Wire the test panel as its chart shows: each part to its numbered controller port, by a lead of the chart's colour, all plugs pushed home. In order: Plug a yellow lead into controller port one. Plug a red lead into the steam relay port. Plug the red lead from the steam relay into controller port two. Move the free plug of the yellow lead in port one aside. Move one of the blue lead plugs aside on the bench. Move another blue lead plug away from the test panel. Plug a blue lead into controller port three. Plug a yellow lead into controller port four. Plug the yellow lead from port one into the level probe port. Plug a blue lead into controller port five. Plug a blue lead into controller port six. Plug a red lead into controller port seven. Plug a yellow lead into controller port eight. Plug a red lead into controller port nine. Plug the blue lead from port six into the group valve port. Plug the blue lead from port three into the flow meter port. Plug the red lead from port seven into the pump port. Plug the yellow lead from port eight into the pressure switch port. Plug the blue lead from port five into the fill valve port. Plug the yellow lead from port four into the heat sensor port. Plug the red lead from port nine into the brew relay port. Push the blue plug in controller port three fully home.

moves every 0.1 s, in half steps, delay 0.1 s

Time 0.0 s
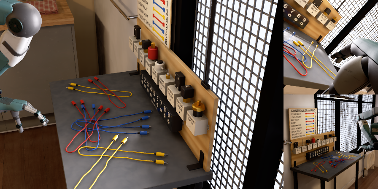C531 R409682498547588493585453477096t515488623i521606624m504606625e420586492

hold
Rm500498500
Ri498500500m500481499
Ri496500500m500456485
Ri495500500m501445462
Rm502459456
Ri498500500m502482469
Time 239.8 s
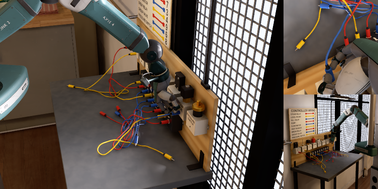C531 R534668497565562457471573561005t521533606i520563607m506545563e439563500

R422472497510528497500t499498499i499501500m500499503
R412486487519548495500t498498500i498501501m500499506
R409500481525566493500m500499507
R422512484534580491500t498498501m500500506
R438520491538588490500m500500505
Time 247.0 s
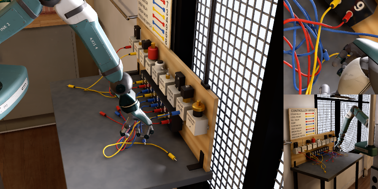C531 R499699501472595485593531521026t516518607i516574608m506543574e441565497

R509502495506516485500t501508498i501495497m500500498
R510504497506516485500t501505500i500497500m500500501
R510506497506516485500t500500499i501493498m500500499
R509506498507516486500t500506498i502487496m500500497
R507506499509514485500t500500501i500499500m500500501
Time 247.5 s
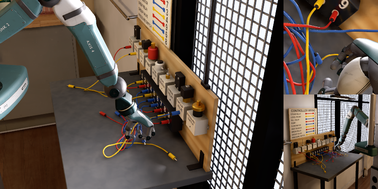C531 R502700500483598494598517508012t517528606i518565607m506543574e441565496

R508506501507514484500t501506498i501496499m500500499
R508506501509514485500t501499501i499507503m500500502
R510506500509514485500
R510506500509512485500t500497502i499505502
R508508501509512485500
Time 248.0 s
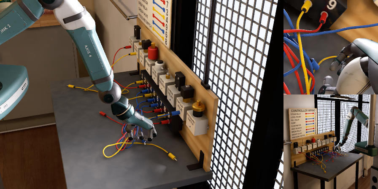C531 R504701500495600503600505497008t518530605i518564607m506543573e442567496

R506506501508510488500
R504504499505506493500
R503500500502502496500
hold
hold
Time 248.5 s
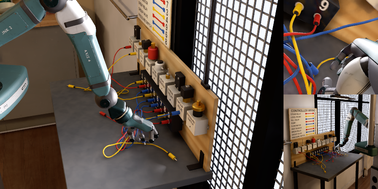C531 R506703501504600508599497489010t518529607i518565608m506543574e444569495

R501502504497496500500
R502504512496490501500
R501506514493488501500
R503506516493488501500
R501504514493488501500
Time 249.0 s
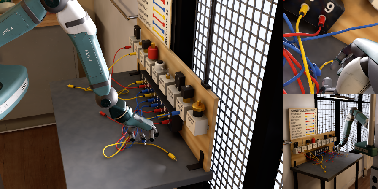C531 R506703502504600505600496495010t518529607i518565608m506543574e444570497

R500504516493488501500
R500506518494488499500
R498508520496490501500
R498508520498494501500
R497506518500496500500
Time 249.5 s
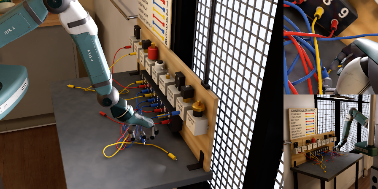C531 R506705506503600500600497505010t517529607i518565608m506543574e445571499

R497504513
hold
hold
hold
hold
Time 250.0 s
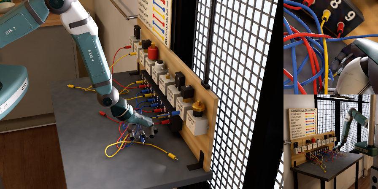C531 R506706509503600500600497507010t517529607i518565608m506543574e445571501

R498500501t500505500i500495500
R497500503500498500500
Ri500495500
Ri501495500
R499500498500500500500i501495500
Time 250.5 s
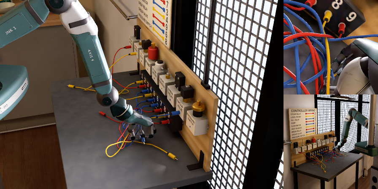C531 R505706509503600500600497508003t517533607i518560608m506543574e445571501

Rt501498500i500499500
Rt501506496i501493496m500500499
Rt502515492i503486491m500500497
R502498496t503520489i504482488
R502496490500502500500m500500497
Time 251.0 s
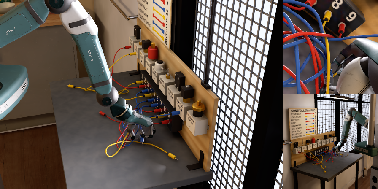C531 R505706509503600500600497508001t517534606i518557608m506543572e445571501

R502492483500504500500i504482488m500500497
R502490477500506500500t503520488i504482488m500500497
R503490469500506500500m500500497
R502492467500506500500
R502496477500504500500t502521487i504482487m500500497
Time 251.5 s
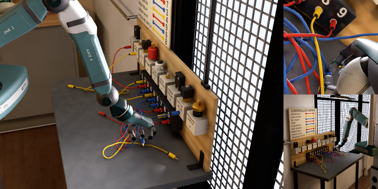C531 R506704504504600500600496504001t518534607i519556608m507543567e444570498

hold
R500500497
Rm500501498
hold
hold
R500500490494494499500
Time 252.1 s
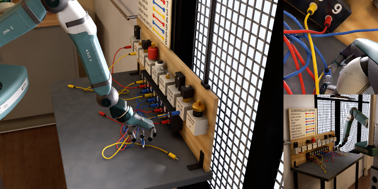C531 R506703502504600500600496503001t518534607i519556608m507544564e444570497

R499500480487488497500
R500498474483484498500
R500498472480482498500
R502500470479480497500
R499500470479480497500
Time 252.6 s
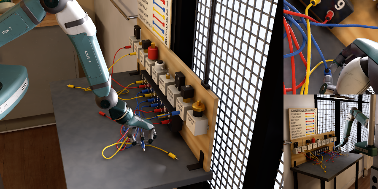C531 R506703496506599488599496515001t518534607i519556608m507544563e444569495

R499502470478480495500
R500502472478480495500
R501504473476480493500
R500504474478480492500
R499506477477478491500
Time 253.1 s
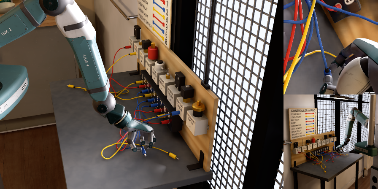C531 R507704489515594471594496534001t518534607i519556608m507544563e445570492

R499508483474478490500
R497512497474476490500
R498516510476476489500
R498518517482480491500
R497518515491488495500
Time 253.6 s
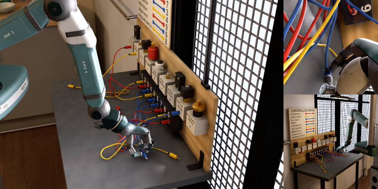C531 R507706487531585456585496553001t518534607i519556608m507544563e447574492

R499512508
R501506504499498498500
hold
hold
Rt502516490i503486491
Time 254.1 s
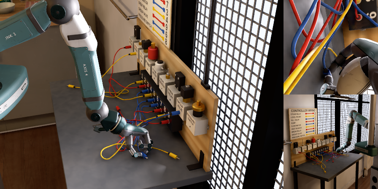C531 R507707488534582455583496556001t517534607i519556608m507544563e449577493

Rt501506497i501495497
Rt500499500i500501500
R500508500t500496501i500503500
R500510500t500495500i499504500
R500508500
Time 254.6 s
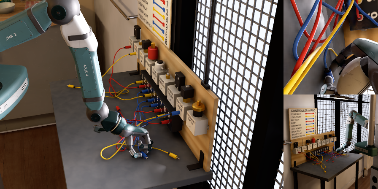C531 R507708488534583455582497556004t517532607i518558608m507544563e449577493

Ri500502500
Rt501498501
R500504500
Rt502498502i500502501
hold
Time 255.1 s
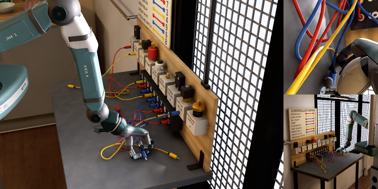C531 R507709488534583455582496556007t516530606i518560607m507544563e449578493

R500504500504502502500
R500502497515514509500
R500498497527528514500t502497502
R501496494534536516500t503497502
R501496494534536516500
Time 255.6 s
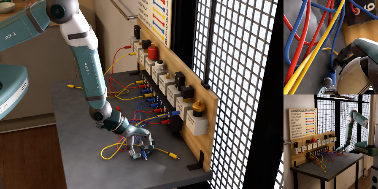C531 R507709489524590463589496546009t517529607i518562608m507544563e448576493

R500496497522524511500i500499500
hold
Rt499503499i500501500m500499504
Rt499504498m500499507
R502500499t498507498i500495500m500500510
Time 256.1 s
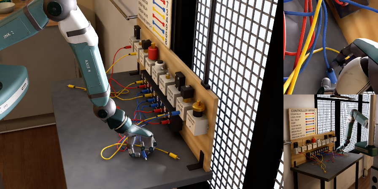C531 R507708488513595472595497532009t519528608i518562608m507544566e447574492

Rt499506499
R503498500
Rt500498499i500499499
Rt501505496i502492495m500500499
Rt502513492i503486491m500500497
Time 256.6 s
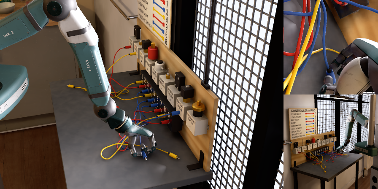C531 R507708488513595472595497532003t517532606i518558608m507544574e447574492

Rt503518490i504483489
R500496500t502517491m500500497
R498490501t502518491i504482489m500500497
R495482504m500500497
R491474505i504482488m500500497
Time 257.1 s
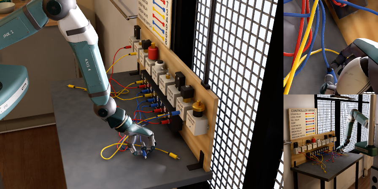C531 R507707489513595472595497532000t518535605i519556608m507544569e447573492

R489470506
R488470505500498500500m500500497
R493480504
Rm500500497
hold
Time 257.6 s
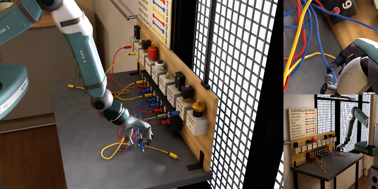C531 R505700490514595472594496533000t517535606i519556608m507544565e443567493

R499500498
Ri504482487m500501499
hold
R497484503494492502500
R489464506487482506500
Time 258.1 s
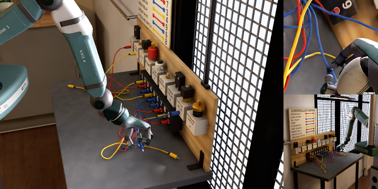C531 R504700490513595472594497533000t517535606i519556608m507545563e442567493

R483440514478470511500
R475426520471458516500
R474420537467448517500
R473424553469442515500
R476434569470438514500
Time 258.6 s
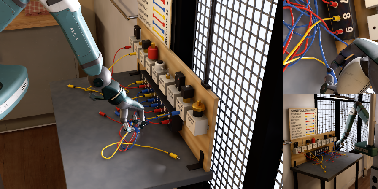C531 R499684495517588456577516562000t518535606i519556608m507545563e431555496

R479442582470436514500
R478448590472436513500
R480452592475436510500
R482456595475436510500
R486462600476436509500
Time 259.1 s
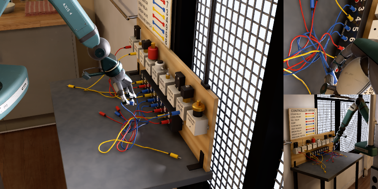C531 R494669515536578449532541585000t517535606i519556608m507545563e418545504

R497472606479438506500
R509488612481442505500
R524504615485450504500
R534518614488456505500
R543526599491466502500
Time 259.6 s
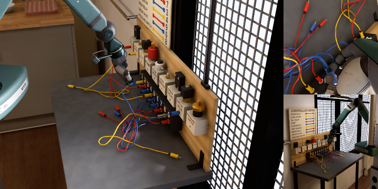C531 R497665541556572459487556582000t517535606i519556608m507545563e417546514

R548526580493476501500
R547522554497486500500
R541518531
R525510515
R509504505
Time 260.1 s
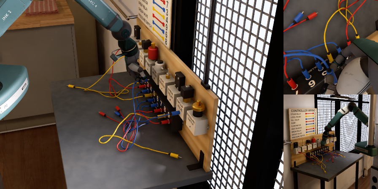C531 R508671557561571465474560576000t517535606i519556608m507545563e427557523

hold
hold
R509496505
R516494510502502499500
R518496509
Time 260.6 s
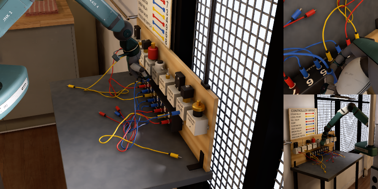C531 R510671558562571465475560576000t517535606i519556608m507545563e428558524

R512498505
R510500502
R510500502
R507500502
R507498502
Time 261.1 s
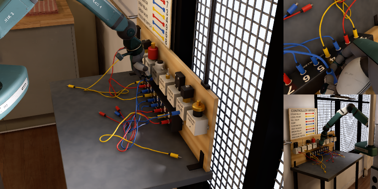C531 R513671559562571465475559577000t517535606i519556608m507545563e429560525

hold
hold
hold
R503498500500498500500
hold
R505498503497494500500t503517491i504482486
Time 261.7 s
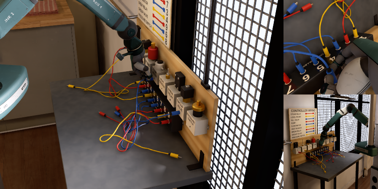C531 R513671559562570465475560576000t517535606i519556608m507545563e430560525

R508498504495492504500
R512498505495492504500
R514498504495494504500
R517498504497494503500
R517498504
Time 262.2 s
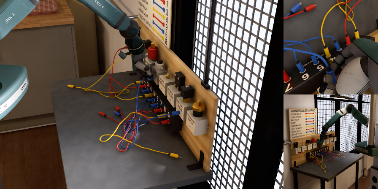C531 R514671560562571466469562573000t519535605i519556608m507545563e431562525

R519496505500498500500
R521496506500500500500
R521498506
R519496505
R521496506t500517490i504482488
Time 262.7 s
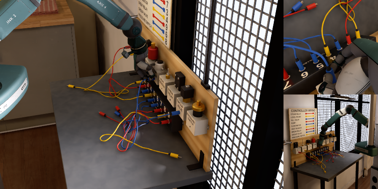C531 R516671560562571466467562571000t520535605i519556607m507545563e432564526

R518496506
R510496502505506496500
R501496502508510494500
R501498502506508495500
R503498500
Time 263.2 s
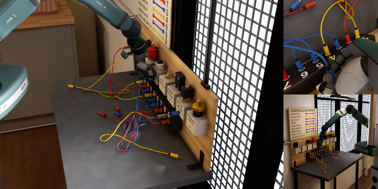C531 R516671560562570466471561573000t520535605i519556608m507545563e431563526

hold
hold
R502498499t500509496i502490495
R499498498t501500500i500499500
Rt500498500i500502500
R497496500t500496501i499503499
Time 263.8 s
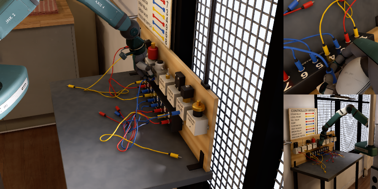C531 R515671560562570466472561574001t519535605i519557608m507545563e431562525

R484486503500498500500t499493500i499508499m500499503
R467472507502498499500t498493500i499508499m500499506
R441468507507510499500t499498500i500505500m500498507
R423476507514524501500i500501500m499500506
R411496505522542505500m499500505
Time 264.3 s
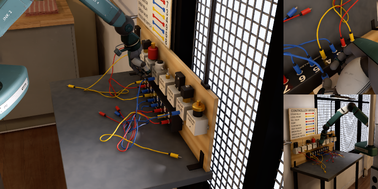C531 R509666561562571466474559576013t518527606i517566607m507544569e426556524

R411514505532558507500
R424532505539572510500m500500502
R441540504544580510500t499500500
R458548503549584512500
R470552501550586513500m500500501
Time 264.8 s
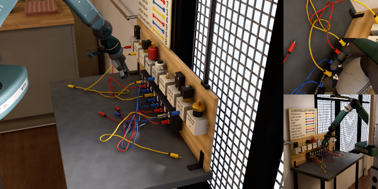C531 R488671561538584462517534593011t518529606i518566608m506543573e417550523

R473558499554588515500
R476560496555586514500
R481566495554580515500
R486574496550572513500
R495578497543560511500
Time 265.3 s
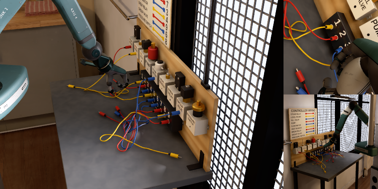C531 R480686562505599490577502564011t517529606i518566608m506543574e423555525

R503576497533544509500
R506562498524530507500
R504546499515520503500
R502524499508512501500
R502508499503504500500
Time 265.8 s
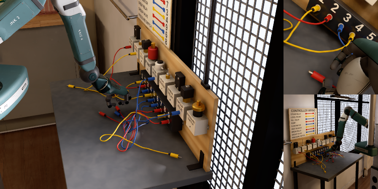C531 R480703562498599516595497531011t517529606i518566608m506543574e434568529

hold
hold
R500512503
R498524507500498500500
R497530505
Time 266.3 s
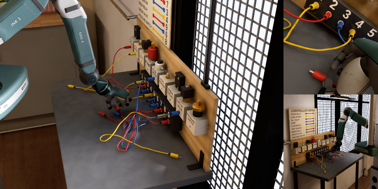C531 R480705562498598518595496529011t517529606i518566608m506543574e435570530

R498526501
R499516498
hold
Rt500500501
hold
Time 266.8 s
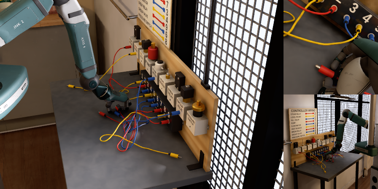C531 R480710563498598517595496530010t517529605i518566608m506543574e437574532

Rt500504501i500495500
R500504500t500504499i500496498m500500499
Rt501511496i502490495m500500497
Rt502517492i503485491m500500497
Rt502516492i503486492m500500497
